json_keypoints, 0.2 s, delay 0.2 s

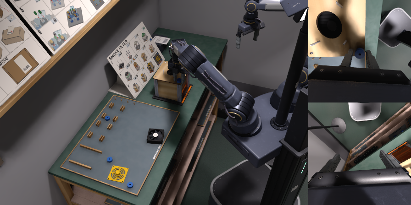R 362 -105 328, 0 0 -100, 0 100 0, 110. L 465 262 174, 0 0 -100, -88 -48 0, 37. Base. Camera -674 1019 1345, 64 -33 -70, -52 -85 -7
{"right": {"points": [362.1, -105.0, 447.6, 361.8, -170.2, 327.7, 361.8, -40.2, 327.5]}, "left": {"points": [465.1, 261.4, 294.4, 440.0, 247.9, 174.5, 489.7, 275.1, 174.4]}, "base": [0.0, 0.0, 0.000]}

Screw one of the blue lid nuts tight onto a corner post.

{"right": {"points": [361.9, -105.2, 447.6, 361.9, -170.2, 327.7, 361.9, -40.2, 327.6]}, "left": {"points": [465.1, 261.5, 294.2, 444.9, 241.2, 174.2, 484.6, 281.6, 174.1]}, "base": [0.0, -0.1, 0.000]}
